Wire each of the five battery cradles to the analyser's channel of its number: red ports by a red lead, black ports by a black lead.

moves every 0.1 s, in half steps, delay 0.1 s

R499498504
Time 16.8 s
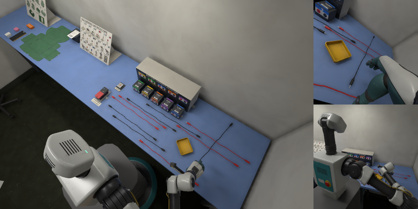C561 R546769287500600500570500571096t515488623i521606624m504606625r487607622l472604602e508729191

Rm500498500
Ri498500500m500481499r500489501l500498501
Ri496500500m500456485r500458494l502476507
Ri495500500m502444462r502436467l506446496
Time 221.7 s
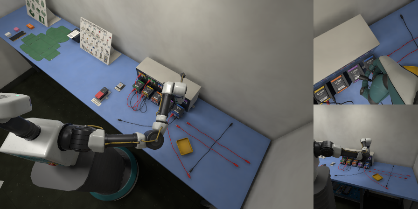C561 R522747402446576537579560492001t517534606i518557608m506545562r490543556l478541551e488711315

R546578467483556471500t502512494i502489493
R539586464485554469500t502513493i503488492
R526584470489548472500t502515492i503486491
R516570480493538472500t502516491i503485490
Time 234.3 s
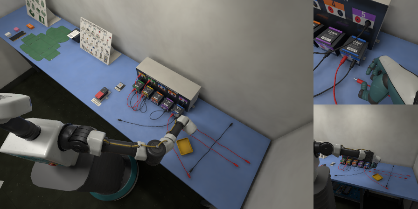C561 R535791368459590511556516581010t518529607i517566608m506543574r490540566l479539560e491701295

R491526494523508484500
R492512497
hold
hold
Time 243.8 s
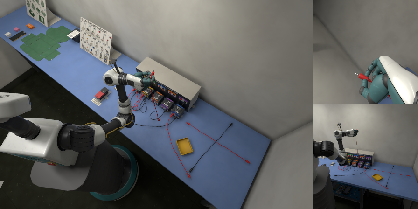C561 R493664382591510541542476413000t519535606i519556608m506545563r490543555l478542550e443739356

B511527461
B516537447
B520545436
B521549432
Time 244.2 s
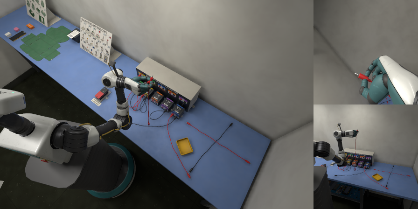C561 R489664372595510530532476408000t519535606i519556608m506545563r490543555l478542550e437739355

B521548432
B519543438
B515534450
B510523466
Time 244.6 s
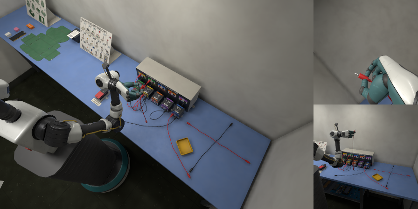C561 R479664360599510511513475404000t519535606i519556608m506545563r490543555l478542550e427739349

Rt500515492i504484490 B505511483
hold
hold
hold
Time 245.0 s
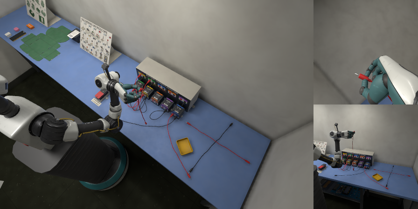C561 R480664357599510507510476404000t518535606i519556608m506545563r490543555l478542550e425739349

hold
hold
hold
hold
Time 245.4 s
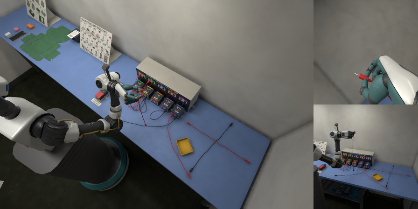C561 R479664357599510507510475404000t518535606i519556608m506545563r490543555l478542550e424739350

hold
hold
hold
hold
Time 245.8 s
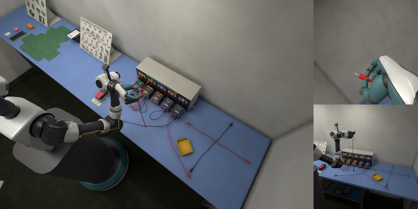C561 R480664357599510507510476404000t518535606i519556608m506545563r490543555l478542550e425739349

hold
hold
hold
R481510515508492499500
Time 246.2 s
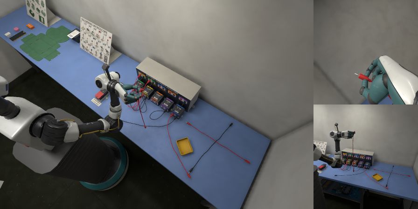C561 R479664357599510507510475404000t518535606i519556608m506545563r490543555l478542550e424739350

R464528534516484501500
R450550556524478504500
R448564568523474508500
R463580573514476513500
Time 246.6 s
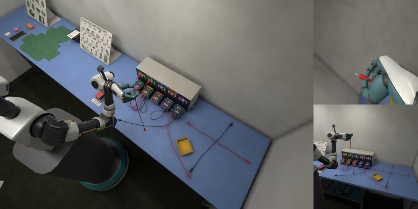C561 R471674368597511523524490403000t518535606i519556608m506545563r490543555l478542550e406746358

R486590571504478515500
R513596567491482517500
R528596560481486517500
R535600553477488516500
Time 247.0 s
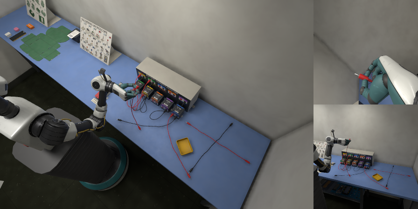C561 R471691381592521534536491407000t518535606i519556608m506545563r490543555l478542550e394751356

R535602547475488518500
R528606539474490520500
R521606532476492522500
R514612527477492526500
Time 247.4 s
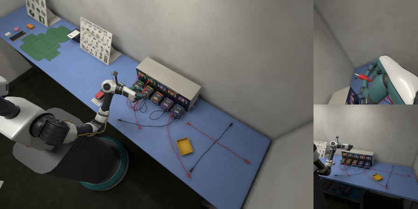C561 R478714390586539535544480413000t518535606i519556608m506545563r490543555l478542550e394755348

R506614523477492528500
R498614522479492529500
R496616524479492529500
R496614524479490529500
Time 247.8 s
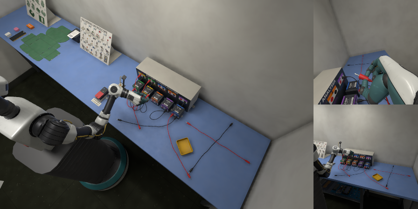C561 R479742396572562531555476420000t518535606i519556608m506545563r490543555l478542550e391758343

R498614522477488528500
R506614521477488526500
R515614519478486523500
R529614511480486521500
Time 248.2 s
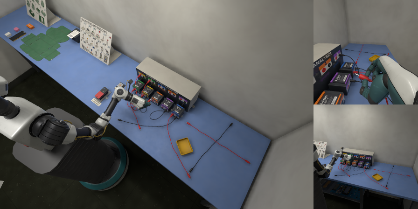C561 R480767400557578525566474429000t518535606i519556608m506545563r490543555l478542550e392758343

R540610505480486519500
R549594498483490513500
R552582493486492512500
R546554490
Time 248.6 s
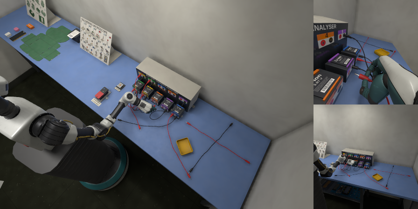C561 R489789400546587518573474437000t518535606i519556608m506545563r490543555l478542550e400756343

R539532488496498501500t502516491i504483490
R535518488
R530514489498500500500
R520508491
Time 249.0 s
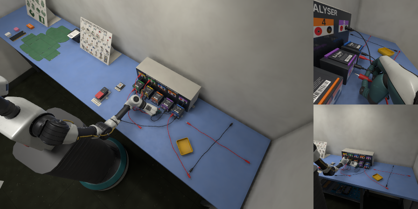C561 R497795397545588516574473439000t519535606i519556608m506545563r490543555l478542550e405754343

hold
hold
hold
hold
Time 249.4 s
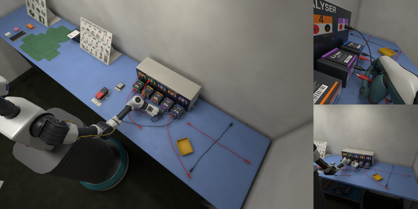C561 R498795397545588516574473439000t519535606i519556608m506545563r490543555l478542550e406753343

hold
hold
hold
hold
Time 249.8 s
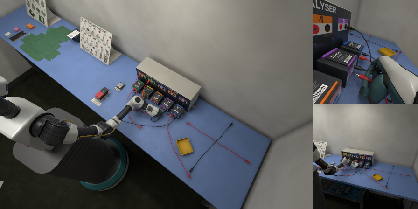C561 R498795397545588516574473439000t519535606i519556608m506545563r490543555l478542550e406753343

R499498504493494503500
R503500507486486508500
R507498509486486508500
R508498510491490505500
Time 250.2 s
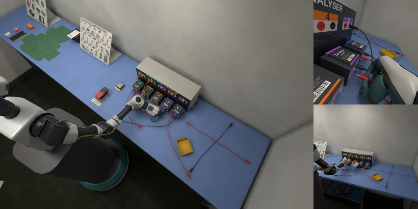C561 R499796398541590513579472446000t519535606i519556608m506545563r490543555l478542550e407752344

R507498509495494503500
R505496509
R503496505
hold
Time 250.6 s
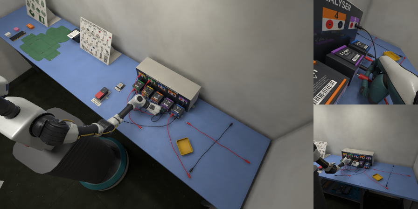C561 R500796400539591512581472448000t519535606i519556608m506545563r490543555l478542550e409751346

hold
hold
R498496502
R497496504505500497500t502522486i505478484
R495494505509498493500t502523485i505477483
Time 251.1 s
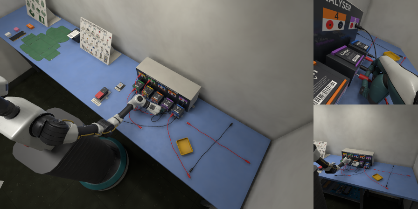C561 R500796400539591512581472448000t518535606i519556608m506545563r490543555l478542550e409751346

R495494507512496492500
R496494510
R500494512
R502494514
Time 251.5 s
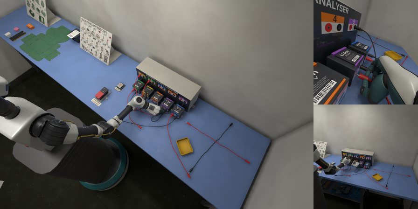C561 R500796400542589518581472448000t518535606i519556608m506545563r490543555l478542550e408752345

R503494517
R503494517
R503492517
R505494519
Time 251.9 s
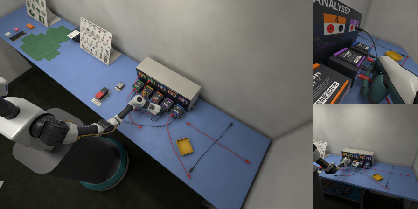C561 R501796402543589518580472448000t518536606i518556609m506545563r490543555l478542550e408751346

R506494523
R506494525
R508494526
R508494526
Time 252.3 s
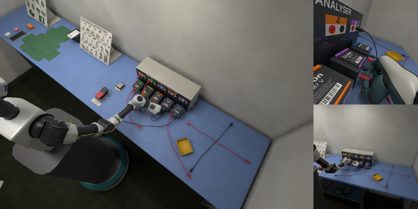C561 R502796403543589518580472447000t516536605i518556609m506545563r490543555l478542550e409750348

R504492523
R504492523
R501494516505496497500
R497494504511494494500
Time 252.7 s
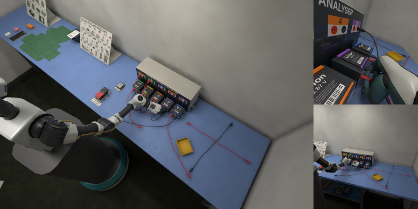C561 R502796403543589517580472447000t515536605i518557609m506545563r490543555l478542550e410749349

R496494499512494492500
R496494501507496495500t505523485i506475481
hold
hold
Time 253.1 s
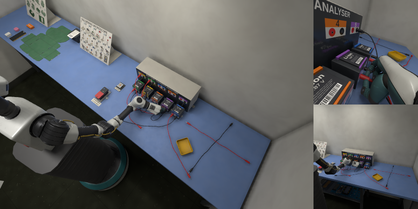C561 R502796403546586524581472448000t516536605i518557609m506545563r490543555l478542550e408752344

Rt505522485i506476481
Rt504516491i504482487m500500502r500499502l500499501
Rt502504499i501497495m500499507r500499504l501499503
Rt501494501i499508498r500498508l501498508
Rt501492502i499509498r500499505l500498505
